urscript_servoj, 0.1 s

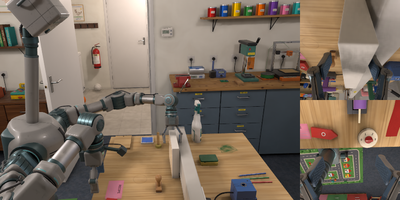R joints 131 65 -86 125 -60 108 -115, 368 -275 256, 0 -1 -100, 0 -100 1, 96. L joints 108 32 -93 59 117 -84 -64, 668 180 144, -1 -42 -91, 100 -2 0, 72. Torso joints 226. Base. Camera 550 -974 796, 1 94 -34, 100 -2 -3
servoj([2.2792, 1.1324, -1.4933, 2.1754, -1.0541, 1.8910, -2.0042]) # right
rq_move(0) # right
servoj([1.8865, 0.5595, -1.6166, 1.0327, 2.0435, -1.4638, -1.1238]) # left
rq_move(64) # left
set_torso([0.226])
set_base([0.000, 0.000, 0.0000])

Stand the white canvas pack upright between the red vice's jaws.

servoj([1.8875, 0.5587, -1.6164, 1.0329, 2.0440, -1.4656, -1.1224]) # left
rq_move(170) # left
set_base([0.000, 0.000, 0.0001])
